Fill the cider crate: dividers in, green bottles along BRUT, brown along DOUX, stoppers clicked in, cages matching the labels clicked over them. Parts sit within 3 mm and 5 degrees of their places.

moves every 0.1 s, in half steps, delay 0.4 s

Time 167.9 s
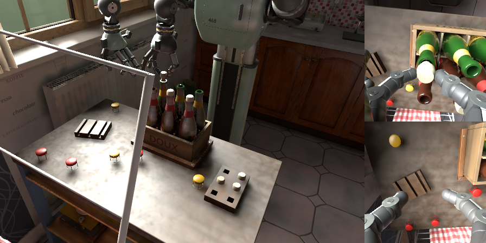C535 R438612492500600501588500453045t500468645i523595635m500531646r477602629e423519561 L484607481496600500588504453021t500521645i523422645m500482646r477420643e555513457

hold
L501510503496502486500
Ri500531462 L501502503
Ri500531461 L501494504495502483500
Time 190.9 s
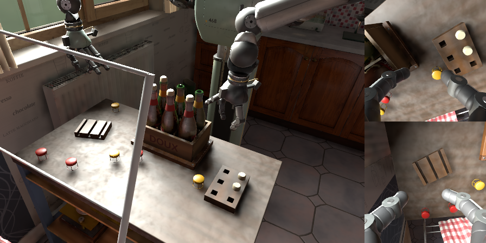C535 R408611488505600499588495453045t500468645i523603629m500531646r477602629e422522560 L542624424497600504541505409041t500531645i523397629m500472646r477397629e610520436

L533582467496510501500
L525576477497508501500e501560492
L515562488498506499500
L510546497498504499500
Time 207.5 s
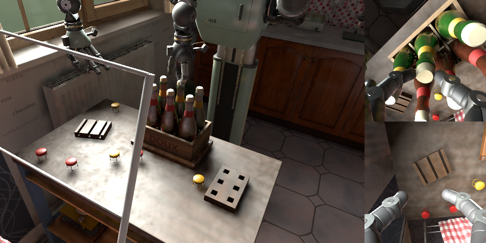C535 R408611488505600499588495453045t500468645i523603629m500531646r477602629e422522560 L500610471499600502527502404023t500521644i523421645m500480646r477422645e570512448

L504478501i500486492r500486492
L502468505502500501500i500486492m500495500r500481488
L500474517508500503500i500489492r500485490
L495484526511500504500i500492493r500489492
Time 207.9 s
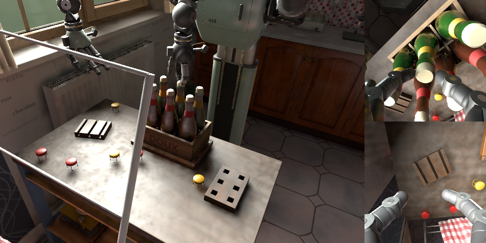C535 R408611488505600499588495453045t500468645i523603629m500531646r477602629e422522560 L501610470499600502527502404026t500523644i523421645m500479646r477422645e570512448

L496496530513500505500i500493494m500499500r500493494
L494502528513500505500i500493494
L498506516i500495496r500497498
L502508505
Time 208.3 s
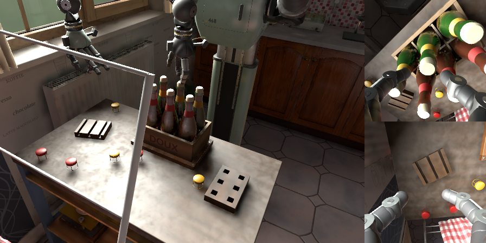C535 R408611488505600499588495453045t500468645i523603629m500531646r477602629e422522560 L500605472498600504527505404039t500530644i523407637m500473646r477405635e571510448

L503508503
L504510501t500500501
L504512501
L504516501t500501501
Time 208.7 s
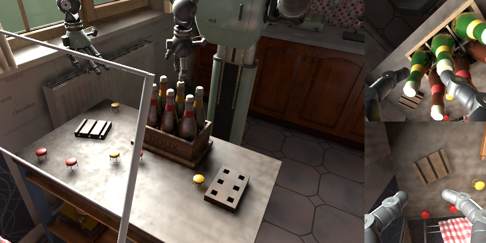C535 R408611488505600499588495453045t500468645i523603629m500531646r477602629e422522560 L499606477495599512527513405041t500530644i523399630m500472646r477398630e572513446

L503520503
L503522503t500503502
L503520503504500499500
Lt500504503
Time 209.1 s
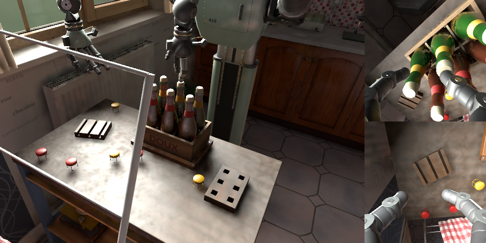C535 R408611488505600499588495453045t500468645i523603629m500531646r477602629e422522560 L499606477495599511527512404039t500529644i523398629m500472646r477397629e572513446

Lt500505503
hold
L505518504t500508503m500498500
L505506504t500512503m500495500
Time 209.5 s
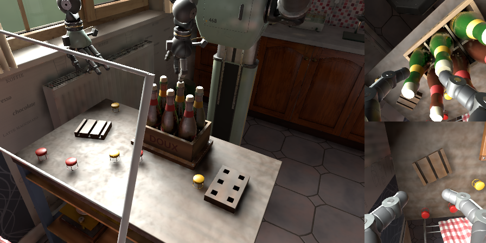C535 R408611488505600499588495453045t500468645i523603629m500531646r477602629e422522560 L499607477495599510527511404038t500528643i523398629m500472646r477398629e571514447

L504492499504504501500t500513503
L511484481502508501500t500513502e515488499
L520482460502510501500e523482500
L530484439500514500500t500499499e534486493
L537488420497516501500t500495498e537490492
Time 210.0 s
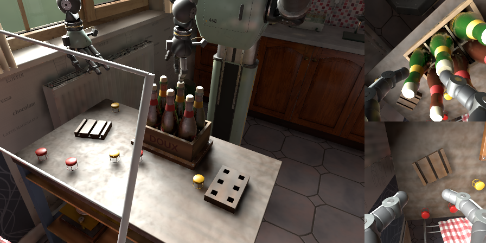C535 R408611488505600499588495453045t500468645i523603629m500531646r477602629e422522560 L499606477496599511527511404042t500530645i523398629m500470646r477398629e571513447

L543494409498518499500
L545498403496520499500t500496499
L547504404496520501500
L548512405496522501500
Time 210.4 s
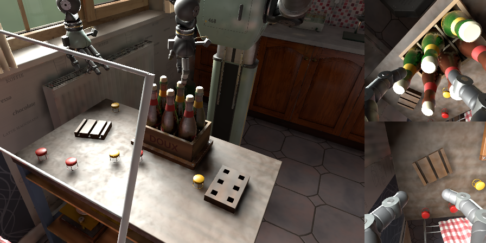C535 R407611488505600499588495453045t500468645i523603629m500531646r477602629e422522560 L501604471497599511521512403056t500541647i523398629m500467646r477398629e576510446

L545524408496522501500
L540536410496520501500
L535550413496518499500e495520490
L529560417496518501500e491536482
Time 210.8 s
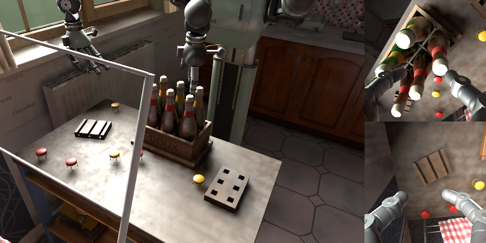C535 R408611488505600499588495453045t500468645i523603629m500531646r477602629e422522560 L511603448498600509505509401051t500536645i523398629m500467646r477398629e586509444

L520566424496518501500e490554475
L516576431496516501500e484568473
L508584441496514501500e476574477
L500592451496514501500e475580481
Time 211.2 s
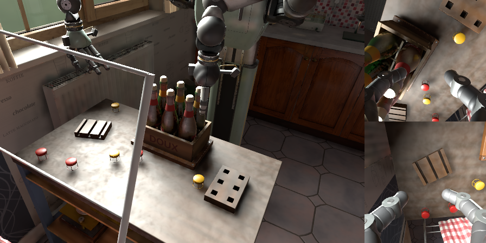C535 R408611488505600499588495453045t500468645i523603629m500531646r477602629e422522560 L519611427500600507490507401051t500535645i523398629m500467646r477398629e589512441

L494598464496512501500e467582486
L490598475497512501500e465580492
L486596485497510501500e468584495
L488590492
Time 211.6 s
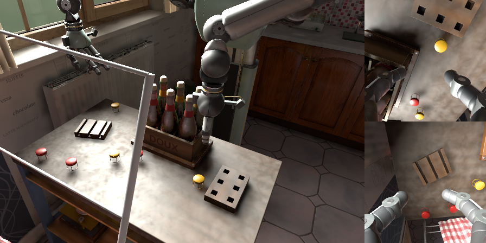C535 R408611488505600499588495453045t500468645i523603629m500531646r477602629e422522560 L522625413501600505479505402051t500535645i523398629m500467646r477398629e586525436

L494570498497502501500
L498546499
L502524501
hold
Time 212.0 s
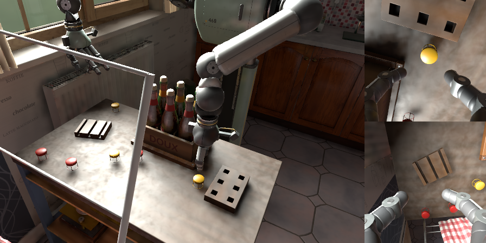C535 R408611488505600499588495453045t500468645i523603629m500531646r477602629e422522560 L519649405501600504469504405051t500535645i523398629m500467646r477398629e579543434

hold
hold
L501512503t500498500m500501501
L501526503t500494500m500505501
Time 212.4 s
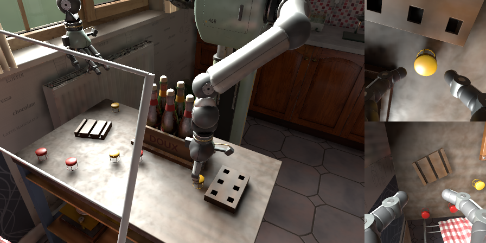C535 R408611488505600499588495453045t500468645i523603629m500531646r477602629e422522560 L518661405501600503468503405051t500535645i523398629m500467646r477398629e576551434

L503532503m500508500
L502526501t500495500m500506500
L502516501t500494500m500506500
Lt500494500m500504500
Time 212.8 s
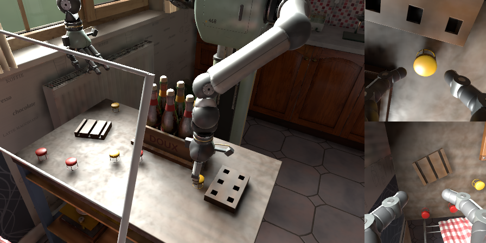C535 R408611488505600499588495453045t500468645i523603629m500531646r477602629e422522560 L518662405500600502468502405050t500535645i523398629m500467646r477398629e576552434

L504498501t500496499i500501501m500506499
Lt500493498i500505504m500511497r500503502
Lt500491497i500506505m500515495r500506505
Li500506505r500506505
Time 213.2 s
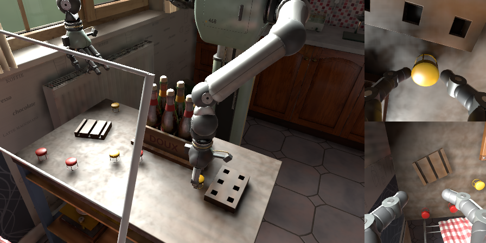C535 R408611488505600499588495453045t500468645i523603629m500531646r477602629e422522560 L518668405501600503468503405038t500529645i523398629m500474647r477398629e574556435

Lt500491498i500506505m500514496r500506505
Li500506505m500514496r500506505
L502494501i500507505r500507505
L504480501i500507504r500507505
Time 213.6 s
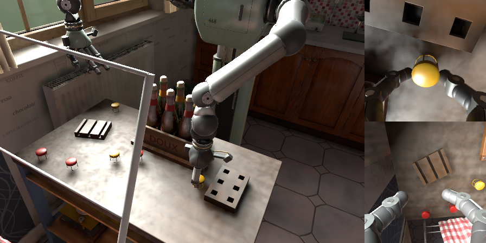C535 R408611488505600499588495453045t500468645i523603629m500531646r477602629e422522560 L518668405500600503468503405033t500527645i523400631m500476647r477400631e575556435

L509460505
L521440512i500506504r500504502
L533426520i500507504r500502501
L540416531
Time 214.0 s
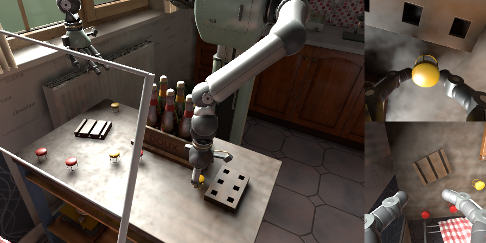C535 R408611488505600499588495453045t500468645i523603629m500531646r477602629e422522560 L518667405500600502468502405032t500526645i523408638m500477646r477407637e575556435

L542412538i500502501m500513496r500504502
L532412547t500492498i500502501
L521414554
L508416560r500503502
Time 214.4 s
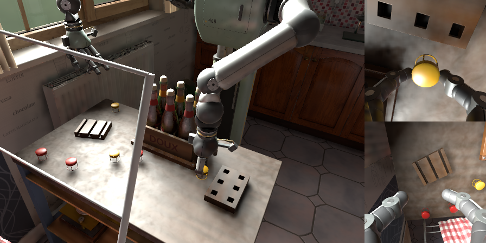C535 R408611488505600499588495453045t500468645i523603629m500531646r477602629e422522560 L522656407500600502468502405032t500526645i523415642m500477646r477414641e582547433

L499418563r500503501
L494416566e501446515
L492418565e493436521
L493418563i500501500r500503501e490428528
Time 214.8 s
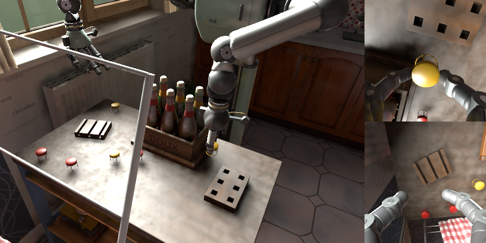C535 R408611488505600499588495453045t500468645i523603629m500531646r477602629e422522560 L528639415500600502468502405032t500526645i523419644m500477646r477417643e595535432

L494418564e493430532
L491420569503500499500e490444528
L485430573i500502500e482446532
L477444577501500498500e471448534
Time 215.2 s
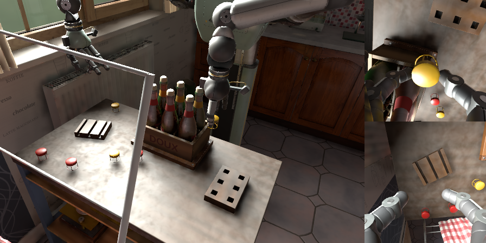C535 R408611488505600499588495453045t500468645i523603629m500531646r477602629e422522560 L528621428500600502468502405032t500526645i523420644m500477646r477420644e598523435

L472458579e465464528
L474478569e464484517
L477494553
L486510533
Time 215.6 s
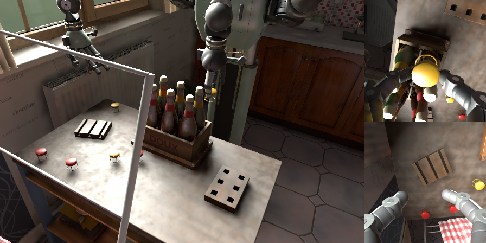C535 R408611488505600499588495453045t500468645i523603629m500531646r477602629e422522560 L525602445501600502468503405032t500526645i523421645m500477646r477422645e597509442

L497516516
L502512505
hold
hold
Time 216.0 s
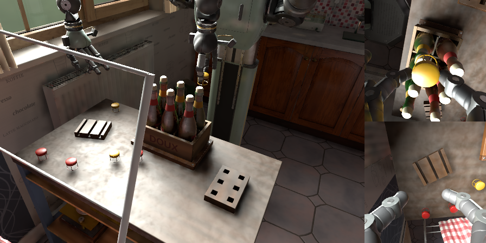C535 R407611488505600499588495453045t500468645i523603629m500531646r477602629e422522560 L519597460501600502468502405032t500526645i523423645m500477646r477423645e590503447

hold
L500512500
L501526498
L503534499498500499500
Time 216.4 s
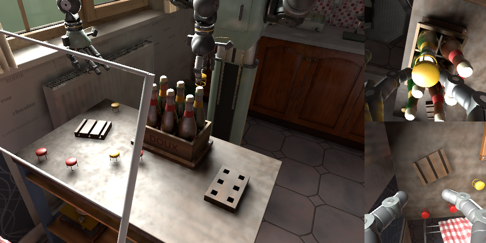C535 R408611488505600499588495453045t500468645i523603629m500531646r477602629e422522560 L518599462501600502468503405032t500526645i523423645m500477646r477423645e588505446

L504532501
L504528501
L504522501
L504514501
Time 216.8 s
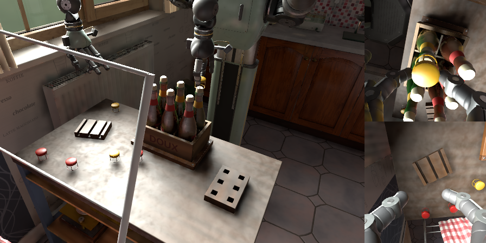C535 R408611488505600499588495453045t500468645i523603629m500531646r477602629e422522560 L517603461501600502468503405032t500526645i523423645m500477646r477423645e587506445

hold
hold
hold
L502500501t500496499m500506499
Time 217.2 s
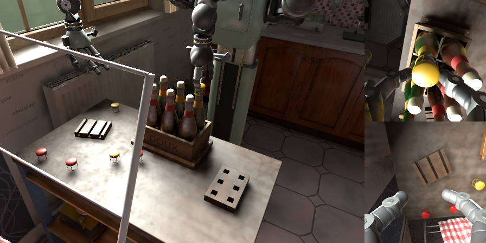C535 R408611488505600499588495453045t500468645i523603629m500531646r477602629e422522560 L518609461502600502468502405032t500526645i523423645m500477646r477423645e585510444

Lt500501500m500501500
L504502501m500499500
Lt500501500
L504502501t500501500m500499500
Li500498499m500499500r500498499
L502498501t500505500i500495498m500495500r500495498
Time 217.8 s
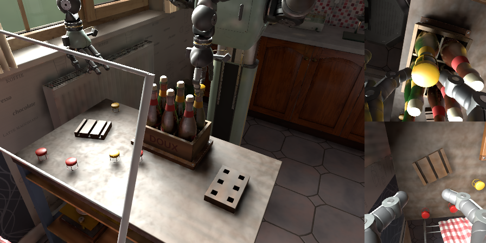C535 R408611488505600499588495453045t500468645i523603629m500531646r477602629e422522560 L518610461502600502468502405033t500527645i523423645m500476647r477423645e585510443

L502492501t500508500i500485493m500492500r500487493
L503476503t500506500i500485492r500486492
L504464506502500501500i500484490r500487492
L509470518507500498500i500489492r500488492e508486507
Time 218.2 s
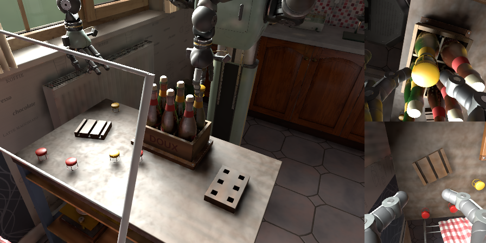C535 R408611488505600499588495453045t500468645i523603629m500531646r477602629e422522560 L518610461502600502468502405036t500528645i523423645m500474647r477422645e585511443

L513484530512500496500i500491493r500490493e503494503
L516496533512500496500r500493494
L515504531512500496500
L510506520r500497497
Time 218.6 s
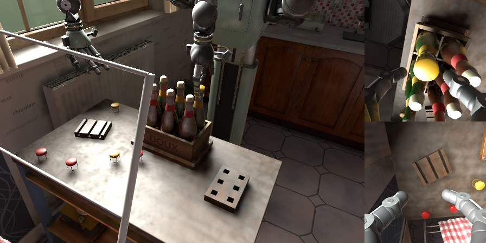C535 R408611488505600499588495453045t500468645i523603629m500531646r477602629e422522560 L518606462501600502468503405049t500534645i523407637m500467647r477408638e586508444

L504506508i500499499r500497498
L501508503
L504510501r500497497
L504512501
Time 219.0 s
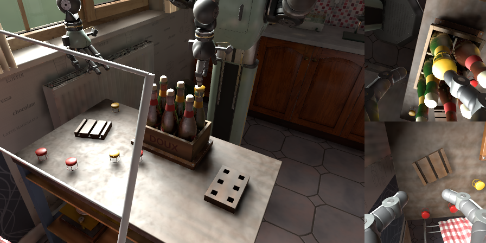C535 R408611488505600499588495453045t500468645i523603629m500531646r477602629e422522560 L520605468505599511468512406050t500535645i523398630m500467647r477400632e587508444

L504514501i500498498r500499499
L504518501t500502501
L506520502t500503501
hold
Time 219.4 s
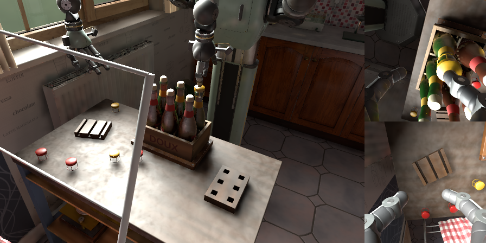C535 R408611488505600499588495453045t500468645i523603629m500531646r477602629e422522560 L520605469505599511468512406050t500534645i523399630m500467647r477398630e587509444

L505518504t500505502
hold
Lt500505502
Rt500498500m500502500 L505516504t500506503
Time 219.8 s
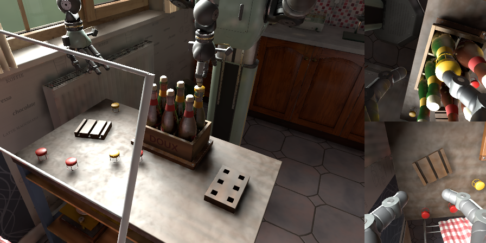C535 R408611488505600499588495453045t500468645i523603629m500531646r477602629e422522560 L520606469504599510469510406048t500533644i523399631m500467647r477397629e587509443

R506500506500498500500t500497500m500503500 L506504502507500498500
R512508515500496500500 L506492500505498498500t500507503
R518528528500494500500 L513486488504492499500
R525552538500494500500 L524484474502486501500t500503501
R533572550499492502500 L540492453500482500500t500498499
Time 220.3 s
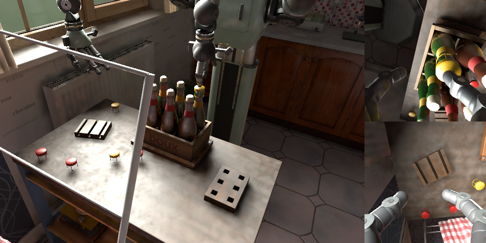C535 R408611488505600499588495453046t500467645i523603629m500531646r477602629e422522560 L520606469504599509469510406049t500534644i523399631m500467647r477397629e586509444

R537582558499490502500 L552500436500480500500t500497499
R537586558500490500500 L561506424499476502500t500497499e567508490
R536590555500490500500e485562535 L565508419497474501500t500498499
R535590557500490500500e487570536 L568508416498472499500
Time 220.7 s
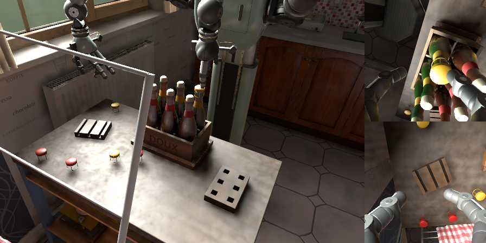C535 R411618494505600499590495457050t500465645i523603629m500533646r477602629e420526565 L522604466503599511474512404055t500539647i523399631m500467647r477397629e591509443

R533588556500492500500e492564535 L565510417498472499500
R533584552499492502500e496558530 L565510419498472499500
R530580549499492502500e498554529 L565510417498470499500
R521562531e499538515 L565510417497470501500
